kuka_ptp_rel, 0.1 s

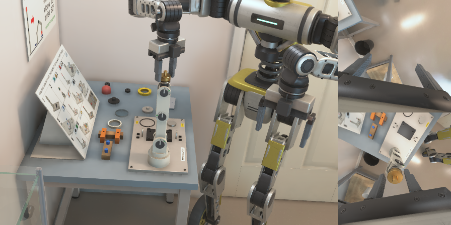R joints 89 42 -77 100 92 -103 -18, 449 -182 355, 0 0 -100, -97 25 0, 47. L joints 89 38 -75 77 -94 103 -142, 528 235 353, 0 0 -100, 0 100 0, 110. Torso joints 463. Base. Camera 1469 452 936, -74 -44 -51, -55 83 8

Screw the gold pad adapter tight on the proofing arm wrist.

R: PTP_REL {A1 -0.31, A2 -0.08, A3 0.42, A4 -0.01, A5 -0.21, A6 -0.27, A7 -11.86}
